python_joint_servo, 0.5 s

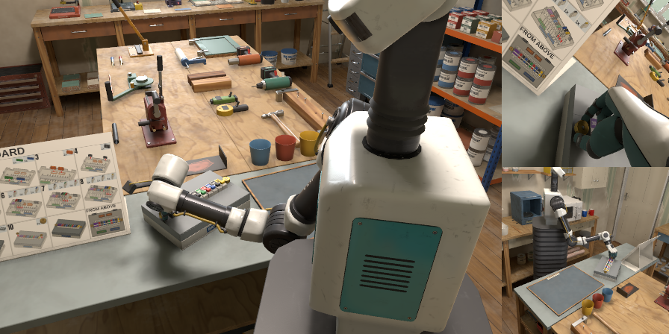R joints 18 13 88 -16 -82 50, 503 -399 75, 0 0 -100, 60 -80 0, 10, tips 15 30 124, 15 64 125, 6 45 62, -10 42 56, -22 41 51. Torso joints 454. Base. Camera 68 463 812, 17 -83 -53, -98 -20 -1
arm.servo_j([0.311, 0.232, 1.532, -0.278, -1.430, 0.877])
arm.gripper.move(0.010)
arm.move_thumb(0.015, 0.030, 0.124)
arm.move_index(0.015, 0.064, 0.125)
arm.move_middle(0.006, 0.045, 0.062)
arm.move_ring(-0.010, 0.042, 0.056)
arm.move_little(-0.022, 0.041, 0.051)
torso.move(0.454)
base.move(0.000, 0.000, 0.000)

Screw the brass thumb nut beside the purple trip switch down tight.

arm.servo_j([0.311, 0.233, 1.531, -0.277, -1.430, 0.876])
arm.gripper.move(0.014)
arm.move_thumb(0.015, 0.027, 0.124)
arm.move_index(0.016, 0.066, 0.125)
arm.move_ring(-0.010, 0.042, 0.057)
arm.move_little(-0.021, 0.041, 0.051)
